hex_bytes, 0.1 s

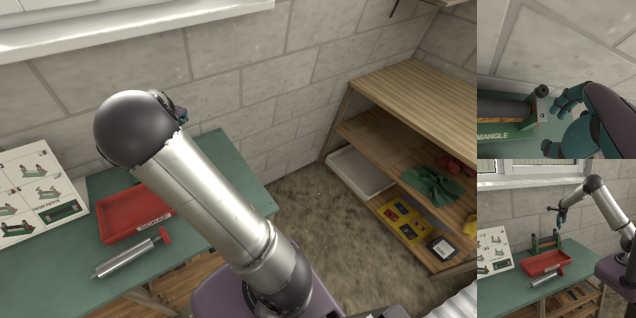R -233 587 611, 0 100 0, 3 0 100, 38, tips 15 20 124, 24 73 125, 7 73 125, -10 40 66, -21 39 59. Base. Camera 803, 0 78 63, 100 0 0

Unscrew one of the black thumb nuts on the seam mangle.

9147C381E7FA8048AC9C3800800800800800800800800800800800800800800800800800800
